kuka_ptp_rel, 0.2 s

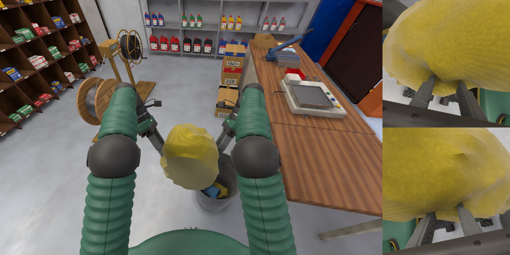R joints -23 41 -45 73 -134 -114 80, 454 -105 988, -46 47 -75, 85 0 -53, 41. L joints -17 38 -36 73 -138 -110 84, 462 111 986, -42 -47 -77, -86 -6 50, 42. Torso joints 510. Base. Head 0 47. Camera 115 -4 1497, 68 0 -73, 0 -100 0

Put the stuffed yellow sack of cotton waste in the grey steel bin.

R: PTP_REL {A1 0.12, A2 0.23, A3 0.07, A4 -0.31, A5 0.12, A6 -0.10, A7 0.11}
R: GRIP(39.3)
L: PTP_REL {A1 0.14, A2 0.25, A3 0.05, A4 -0.31, A5 0.10, A6 -0.12, A7 0.03}
L: GRIP(39.2)
SET_base({forward 12.3, left 32.9, turn_left -3.91})
